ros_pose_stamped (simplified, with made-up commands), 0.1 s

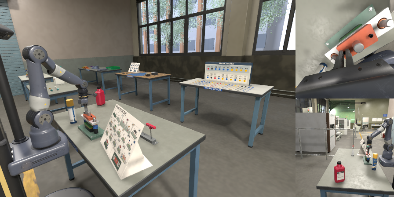R 363 84 146, 2 0 -100, -35 -94 -1, 9. Base. Camera -31 -1090 580, 63 72 -29, 75 -67 -4
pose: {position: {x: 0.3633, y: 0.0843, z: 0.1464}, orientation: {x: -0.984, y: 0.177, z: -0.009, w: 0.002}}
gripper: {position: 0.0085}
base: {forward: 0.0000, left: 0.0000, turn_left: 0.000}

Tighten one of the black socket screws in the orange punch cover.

pose: {position: {x: 0.3636, y: 0.0837, z: 0.1461}, orientation: {x: -0.921, y: 0.390, z: -0.008, w: 0.006}}
gripper: {position: 0.0002}
